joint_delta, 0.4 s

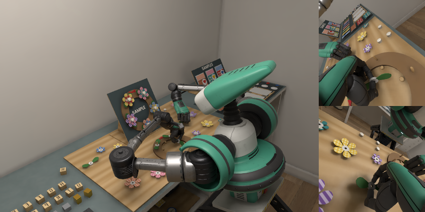R joints 105 44 -93 69 120 -113 -128, 516 -262 26, -2 0 -100, -93 37 2, 8, tips 17 29 106, 18 61 108, 6 43 72, -10 41 64, -21 39 57. L joints 96 33 -82 114 91 -58 -10, 414 -68 37, 0 -2 -100, -2 100 -2, 0, tips 18 -35 106, 19 -52 108, 7 -43 71, -10 -41 64, -21 -39 58. Torso joints 147. Base. Camera -290 842 829, 60 -66 -45, -75 -67 -2

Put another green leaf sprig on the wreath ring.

R511501510502506483511499t501501500i500499500m500500500r500500500l500500500 L476534496507500507464500t500499499i500501500m500500500r500500500l500500500 B500500500
